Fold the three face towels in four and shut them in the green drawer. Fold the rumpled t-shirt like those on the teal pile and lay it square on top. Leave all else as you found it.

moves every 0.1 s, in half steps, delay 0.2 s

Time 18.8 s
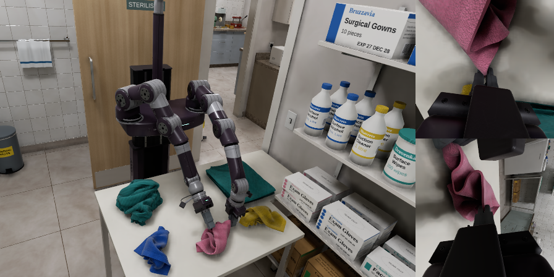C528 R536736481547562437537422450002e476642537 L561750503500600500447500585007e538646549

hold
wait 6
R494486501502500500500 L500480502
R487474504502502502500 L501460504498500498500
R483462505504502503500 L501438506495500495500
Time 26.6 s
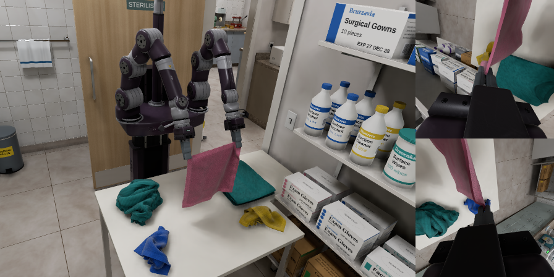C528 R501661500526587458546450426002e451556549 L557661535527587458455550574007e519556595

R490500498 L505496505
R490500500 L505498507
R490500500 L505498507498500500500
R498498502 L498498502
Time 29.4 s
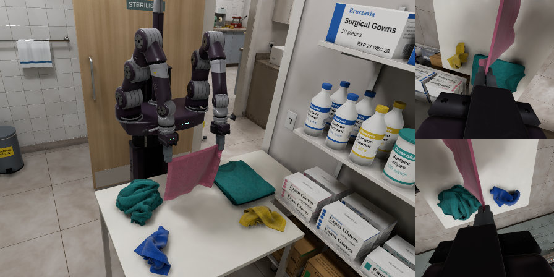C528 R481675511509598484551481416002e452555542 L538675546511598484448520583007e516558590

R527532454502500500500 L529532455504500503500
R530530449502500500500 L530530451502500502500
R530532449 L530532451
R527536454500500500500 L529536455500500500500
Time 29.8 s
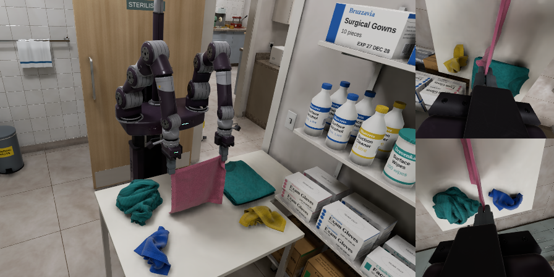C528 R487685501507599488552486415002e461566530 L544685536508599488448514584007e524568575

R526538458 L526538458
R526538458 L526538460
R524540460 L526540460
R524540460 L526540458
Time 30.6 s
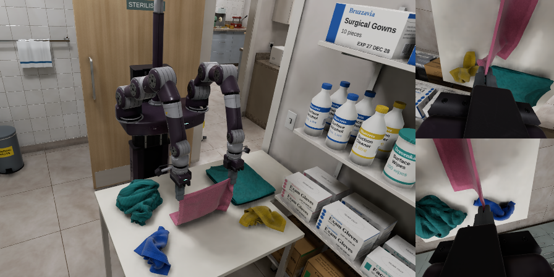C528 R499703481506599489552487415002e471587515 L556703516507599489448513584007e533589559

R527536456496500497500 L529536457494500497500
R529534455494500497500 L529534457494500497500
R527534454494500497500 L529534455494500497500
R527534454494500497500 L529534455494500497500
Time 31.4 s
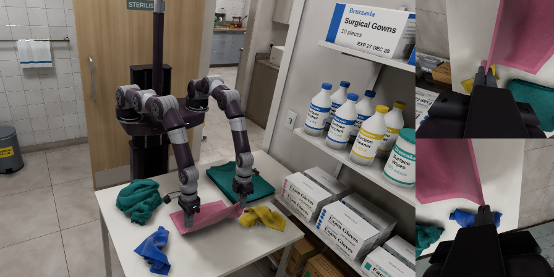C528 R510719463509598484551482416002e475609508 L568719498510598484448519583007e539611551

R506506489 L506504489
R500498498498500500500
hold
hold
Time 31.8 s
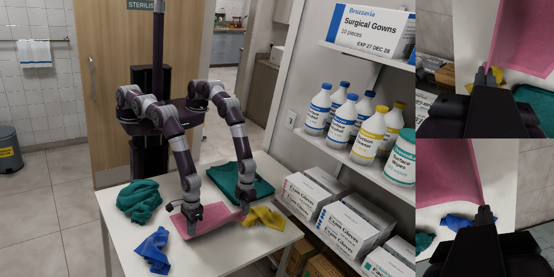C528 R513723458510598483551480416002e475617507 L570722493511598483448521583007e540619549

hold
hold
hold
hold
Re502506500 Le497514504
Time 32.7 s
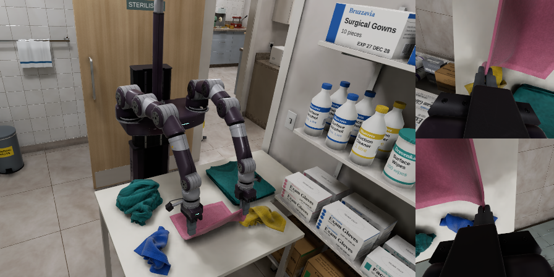C528 R513723459511598481551478417002e475616507 L570722494512598481449522583007e539618551

R480496543489502494500 L484496544489502494500
R482498539491502494500 L484498542491502494500
R485498536491502494500 L485498538491502494500
R487500534491502494500 L485498534491502494500
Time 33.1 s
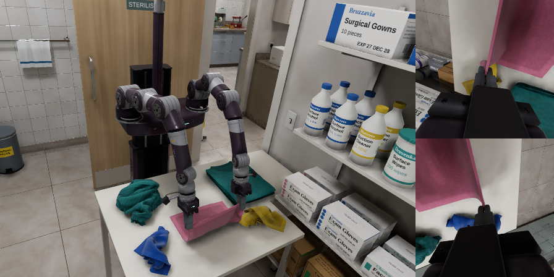C528 R509723466514596474549470418002e476609509 L567722502515596475451530582007e538612553

R485502536491502494500 L485498534491502494500
R478504541489502494500 L484500534491502494500
R476508542487502493500 L481502537489502494500
R476512542487502493500 L480508541487502492500
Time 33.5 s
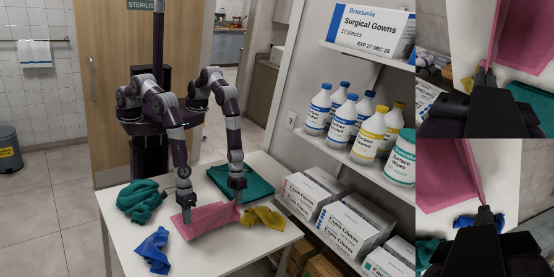C528 R508723473519593468546463420002e473608516 L564722509519593468454537580007e536609558

R479512535489500494500 L483512537489500494500
R483512527491500494500 L480514531491500496500
R486514522493502497500e475528536 L479514523492502499500e484518532
R484514521491502496500e485518528 L487512524493502495500e496500509
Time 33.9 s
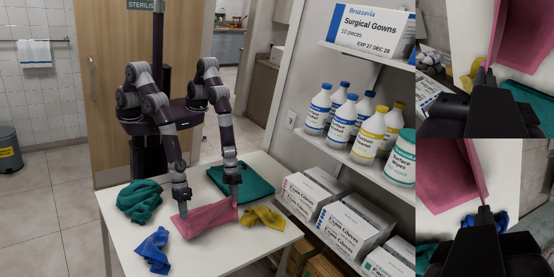C528 R504724481523588459544453423002e463616531 L561723516523589460456546577007e529615573

R485514524489500496500e495510517 L492512529491500492500e502496498
R487514526489500494500e500504508 L490514531491500492500e502500500
R487514526489500492500 L486516530489500494500e502506500
R486520530487502492500 L482520531487500493500e503512496
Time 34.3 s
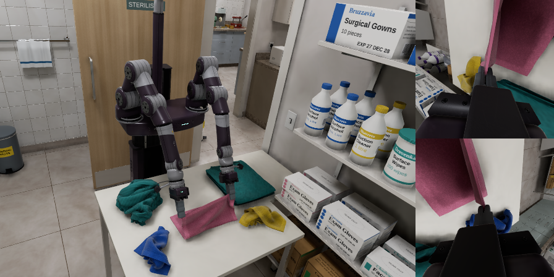C528 R500728486526584452541446427002e459620537 L558727522526584453459554574006e527617578

R484524532485502491500 L482524533485500491500e503520494
R482526533485500491500 L481526535485500491500e505526495
R484526532487500492500 L484528534487500493500
R484528530487500493500 L484532532489500494500
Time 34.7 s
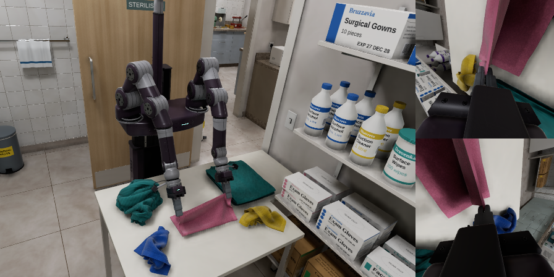C528 R497733492530577445537437432002e461623539 L554732529531578445463563568006e527621577

R482530529487500493500 L484534530487500493500
R483532527487500493500 L484536530487500493500
R485532526489500494500 L485534528489500494500
R488522520491500494500e527532499 L488524522491502494500e514538482
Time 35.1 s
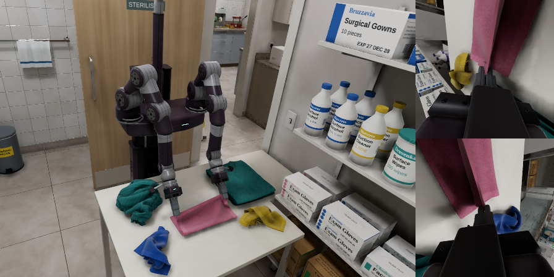C528 R495739498534571439534430437002e463629541 L551739534534572439465570563006e527627578

R492512513 L491514517
R495506505496500499500 L497506507498500498500
hold
L498496502498500500500
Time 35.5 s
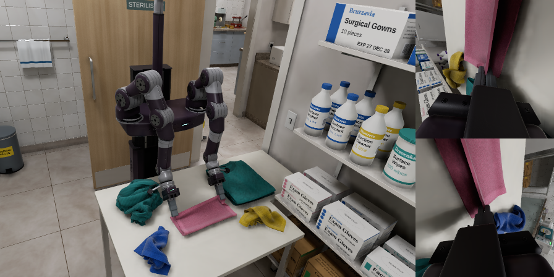C528 R493744501536567435532426442002e467637543 L549744538536567435468574559006e529636576

R498498502
L500498502
R498498500500500500520 L500500502500500500516
hold
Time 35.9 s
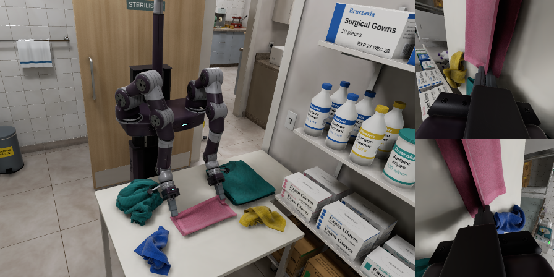C528 R493744502536567435532425442002e467637543 L549744538536567435468574559006e529636576

hold
hold
hold
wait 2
R494496509 L495496507
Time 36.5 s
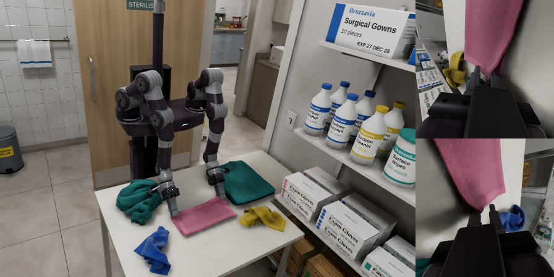C528 R492744501536567435532425442022e466637543 L549744538536567435468574559022e529636576

R490494519e509494506 L489494514e501496492
R485492526e515492507 L486492522e504498489
R482488529502500500500 L483492525
R483480527506500501500 L481484525506500503500
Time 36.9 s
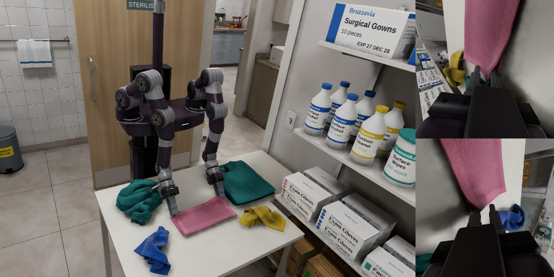C528 R491743504536567435532425442022e467636543 L548743540536567435468574559022e529636575

R486466518509502504500 L481470523509500506500
R492446511515500509500 L485450517515500507500
R494434509518500512500 L488434512519500510500
R497438504522500512500 L495438507522500512500
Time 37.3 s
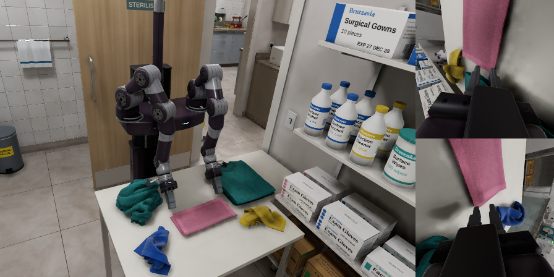C528 R488737509534571438534430437022e468630545 L544738546534571439466570562022e528631575

R501448496526500513500 L502448498526500515500
R504456489528502515500 L508454489528500515500
R505460483528502515500 L514456482528500515500
R508460477528500515500 L519458475528500515500
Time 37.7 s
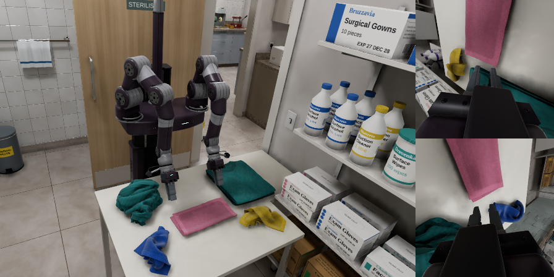C528 R488725509527583452540445427022e466610542 L544726546526584452460555573022e528611574

R509460473530500516500 L520458471530500516500
R509464475528500515500 L519460473528500515500
R510466478524500515500 L517462475524500513500
R510468479520500512500 L516466481521500510500
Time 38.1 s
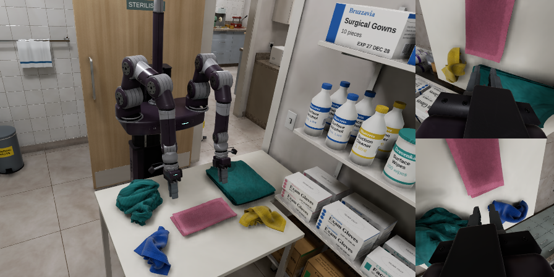C528 R490716503515595473545469416022e466595532 L548716540515595473454531583022e530595573

R507476487517500509500 L513474486517500509500
R501488496509500504500 L505484493509500506500
R496496501504500501500
L497496504500500500500
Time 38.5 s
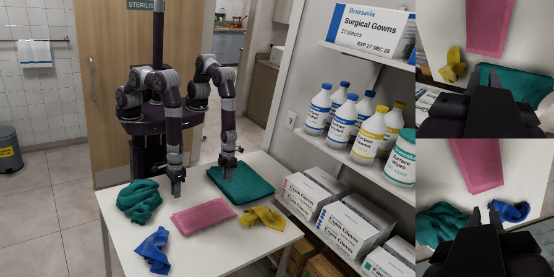C528 R492711500509598484547482414022e473587522 L551711537509598485453518586022e531591571

R498498502
hold
hold
hold
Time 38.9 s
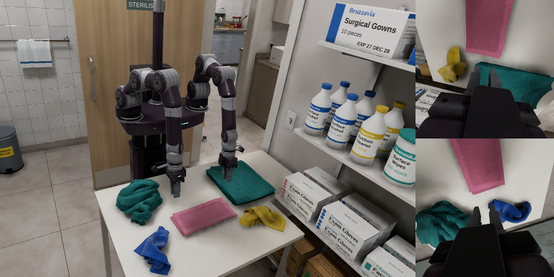C528 R492711500509598485547483414022e473587522 L551711537508598485453518586022e531591571

hold
hold
Re495504505 Le507494485
hold
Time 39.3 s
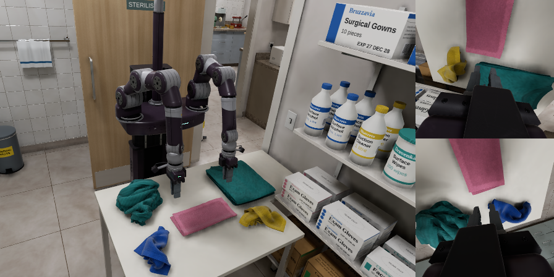C528 R492711500509598485547483414022e473587522 L551711537508598485453518586022e531591571

Re498502502
hold
L498498502
Re500502500
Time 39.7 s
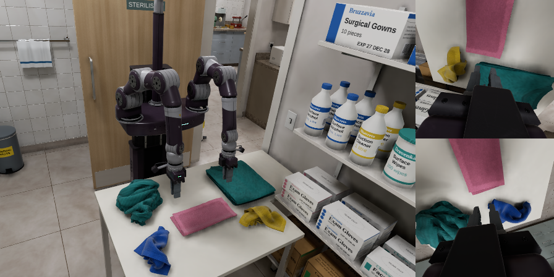C528 R492711500509598485547483414022e472588522 L551711537508598485453518586022e532590570

R499500504500502500523 L500498502500498500540
R509502508502508500500e512504502 L509496504502494500540
R522502510504516501500e519508506 L521492506504486503540
R538502513506526501500 L533490510503480505533
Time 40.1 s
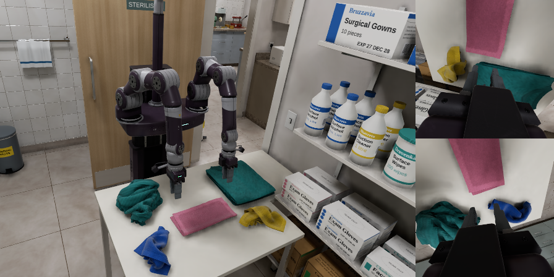C528 R493711501508599485545483412045e473588523 L552711537509599485451517585061e533590570

R547504519506532501500 L541486512505476505500
R547506523506534501500 L546484513505472505500
R547506521508534500500 L544484512505472505500
R547504521508534500500 L543484512505474505500
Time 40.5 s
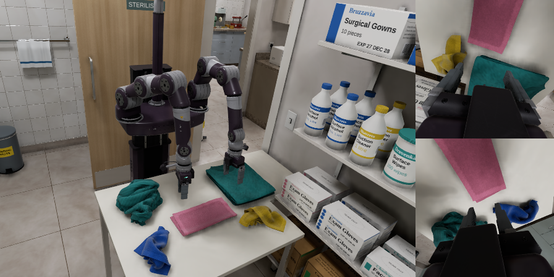C528 R502712504504599488525487404045e481590525 L561708539507599490436512576094e537589571

R547504521506534499500 L541484512505474505500
R549504521506534499500 L541486512505472505500
R549506521508534500500 L543488510506472503500
R549506521508534500500 L543490510506474503500
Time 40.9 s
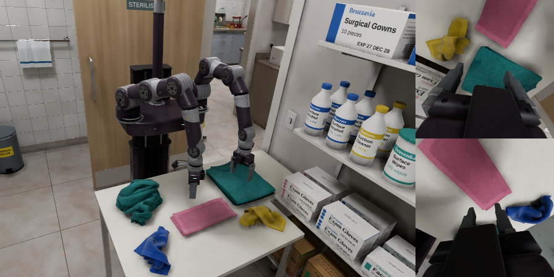C528 R513714508501600493500493400045e486594529 L570705541504600495421506561094e543589573

R547508523508534500500 L541490510505474505500
R546508525506532501500 L539492509505474505500
R546510525504534501500 L537496509504474503500
R547514523502534498500 L537498509502474500500
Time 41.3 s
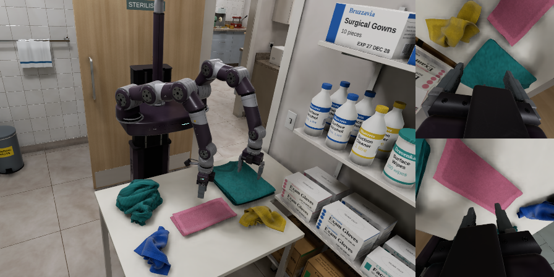C528 R523715513500600498477498403045e490598531 L579704543501600499411501546094e547591574

R547520523500534498500 L537496507500476500500
R546528525500534498500 L535498507500476500500
R546534527500534498500 L538498505500476498500
R546538525500532498500 L538498505500476498500
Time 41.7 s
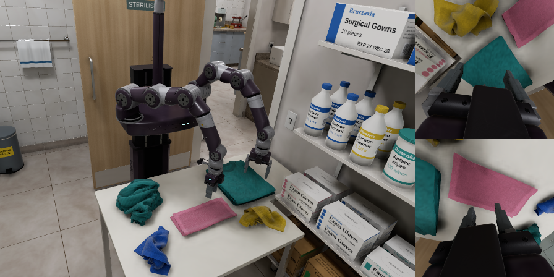C528 R534719518499600500453499412045e494606535 L588703545499600500404499528094e552594575

R548542525500534498500 L537498507500476500500
R550544526498534498500 L535498507500476500500
R548546525498534498500 L536496505500476498500
R548546525498534498500 L534498504500476498500
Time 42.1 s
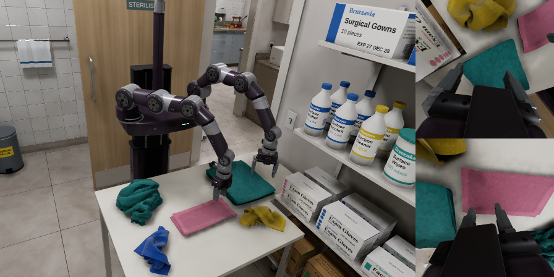C528 R546730524499600500429500429045e500623541 L598704546499600500400499508094e558598577

R546542525500532498500 L533498506500476498500
R533532520500526498500 L526498505500482500500
R518518514498516498500 L516496503500488500500
R507508507498508498500 L506498501
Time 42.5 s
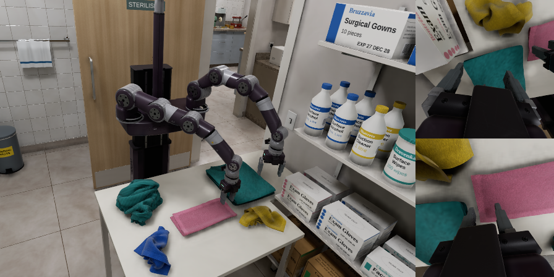C528 R556738530499600501415500447045e499645546 L605704547499600500400499491094e561601578

hold
hold
hold
hold
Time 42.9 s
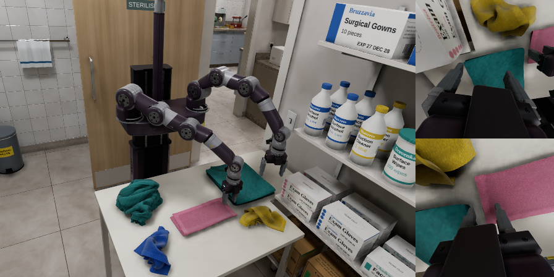C528 R557740531500600500413500451045e498650547 L606704547499600500401499488094e562602578

hold
L496496501
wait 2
R494498501
R494504501498500498500
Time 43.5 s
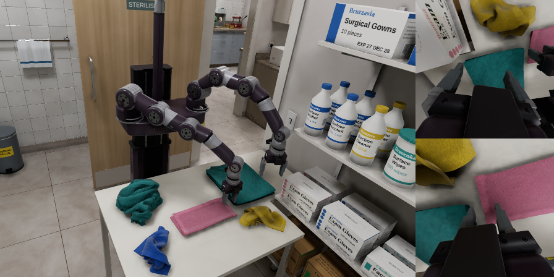C528 R557740530500600500413500450045e498650547 L606703547500600500401500488094e562602578

R494510501496500497500
R492516500493500497500
R488520500491500494500
R489514502491500494500
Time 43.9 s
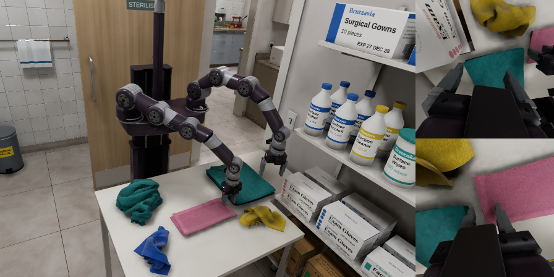C528 R557743530501600497413500451045e499649547 L606703547499600500401500488094e562602578

R491508502
R493504503
hold
hold
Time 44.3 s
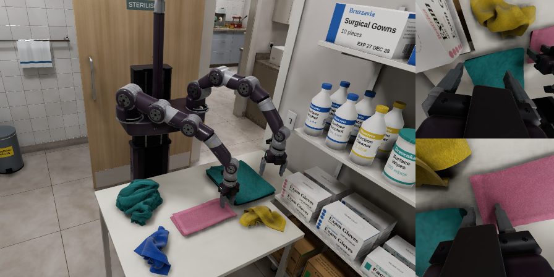C528 R555745531504600493413500451045e500646548 L606703547500600500401500488094e562602578

hold
hold
hold
R494496501
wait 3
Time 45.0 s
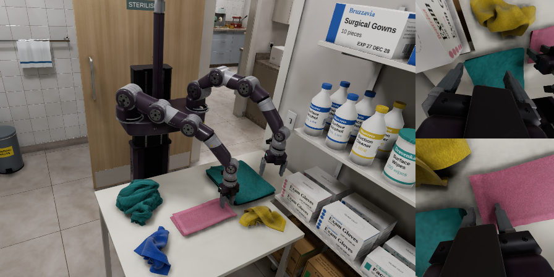C528 R555745531504600493413500451045e500645548 L606703547499600500401500488094e562602578

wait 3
R498500502498500500500
R498504502
R496506501
R496508499500500498500
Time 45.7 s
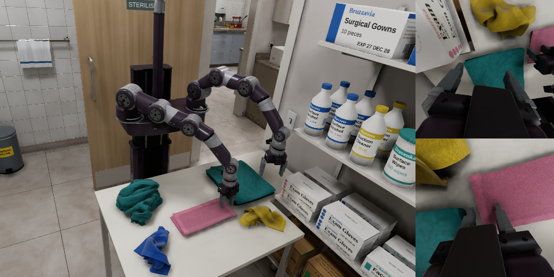C528 R555746531504600493413500450045e500645548 L606703547500600500401500488094e562602578

R496508499
R496508501
R496508501
R498508502
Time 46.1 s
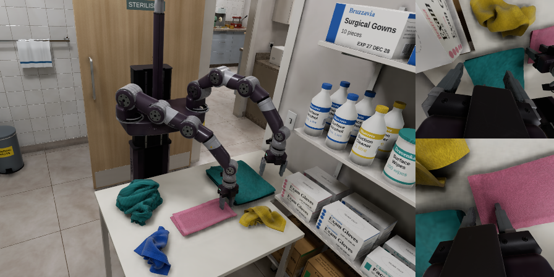C528 R555748531504600493413500451045e499649549 L606703547500600500401500488094e562602578

R496510501
R496496501
hold
hold
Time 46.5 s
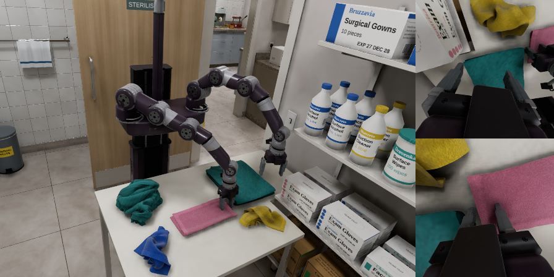C528 R555748531504600492413500451045e498650549 L606703547500600500401500488094e562602578

hold
hold
hold
R496500501500500500460
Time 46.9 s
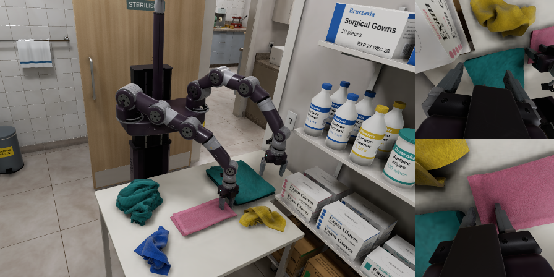C528 R555748531504600493413500451045e499649549 L606703547499600500401500488094e562602578

R496500501500500500460
R498498502498500498490
R498500502500500498495
R496500499500500500500
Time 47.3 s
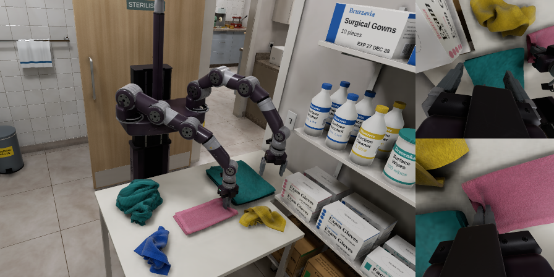C528 R555748531505600492413500450014e499649549 L606703547500600500401500488094e562602578

R496500499
hold
R498502502
hold
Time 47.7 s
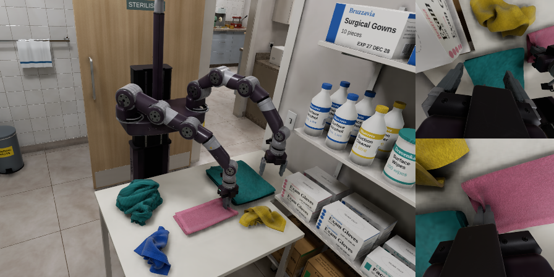C528 R555749531504600492413500451005e499650549 L606703547500600500401500488094e562602578

hold
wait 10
R498496502500500498540
R498492502
R498488502502498500500
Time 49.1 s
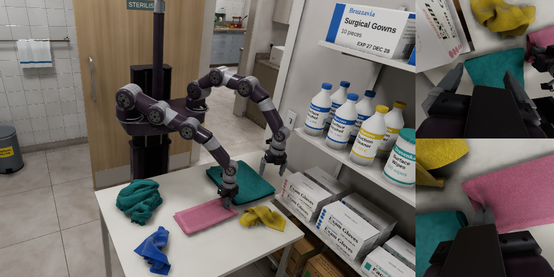C528 R555749531504600492413500451005e498650549 L606703547500600500401500488094e562602578

R500482502
R500478502502500500500
R497480504
R498484502502500500500
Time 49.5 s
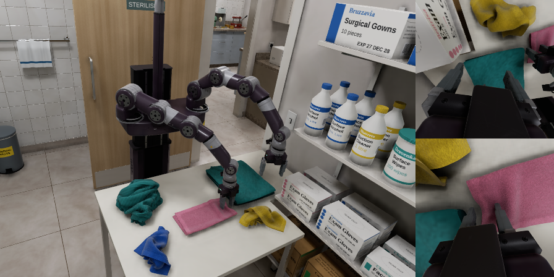C528 R556747531504600493413500450045e499647549 L606704547499600500401500488094e562602578

R500488502
R498492500
hold
hold
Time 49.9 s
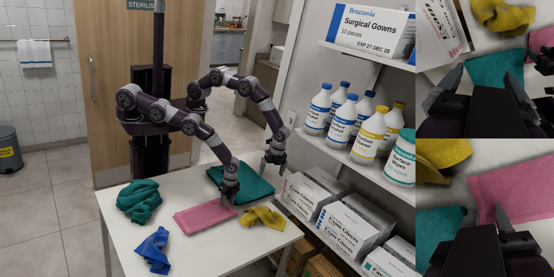C528 R556743531504600494413500450045e500644548 L606703547499600500401500488094e562602578

hold
R498496502 L498500502
Re502498500 L498506502e502512498
R496496501e504492499 L496516501e500522500
R496496501e507492497 L496524501e500532500
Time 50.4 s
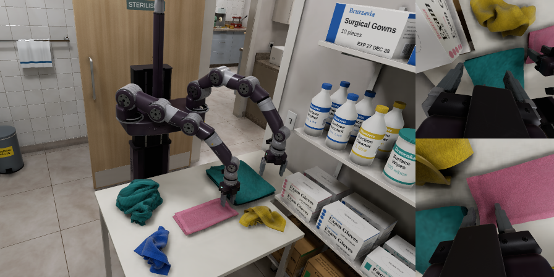C528 R556743531504600494413500450045e500644548 L606704547499600500401500488094e562602578

Re505494497 L498528500e502536498
Re504498499 L498532500e502538498
Re502500498 L498530500e502536498
Re502504498 L496526501e500532500
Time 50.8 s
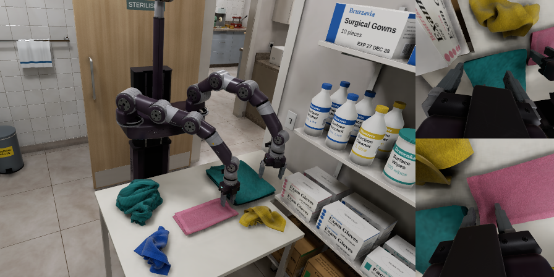C528 R556743531504600494413501450045e502641548 L606710547499600500401499488094e562609578

R498500502e500506500 L496518501e500524500
L496510501
hold
R496496499
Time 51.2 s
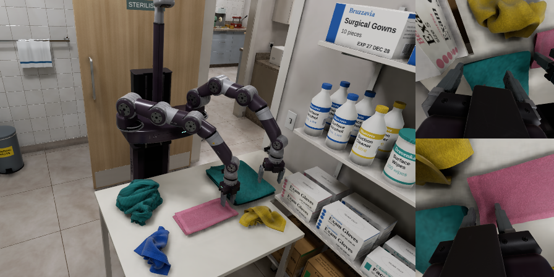C528 R556743531504600494413500450045e502641548 L606715547499600500401500488094e562614578

hold
hold
hold
R496502499499500504515
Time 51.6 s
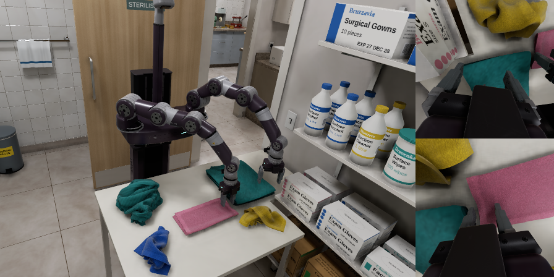C528 R556743531504600494413500450045e502641548 L606716547500600500401500488094e562614578

R494506499499500508500
R492508499500500512500
R491508496499502514500
R490504498498502510500
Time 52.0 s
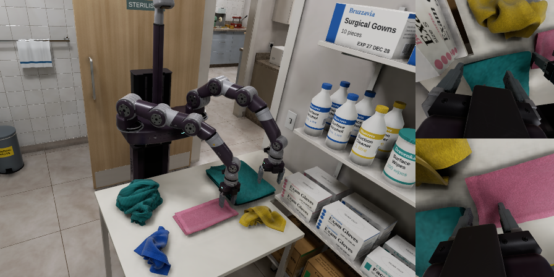C528 R555744531499600494413496450060e502644548 L606716547500600500401500488094e562614578

R492502500
hold
hold
hold
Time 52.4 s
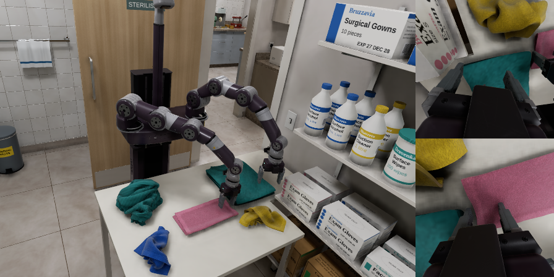C528 R554746530493600493413491451060e501651549 L606716547500600500401500488094e562614578

R496500499
R494502501
R494504501500500502500
hold
R496498501
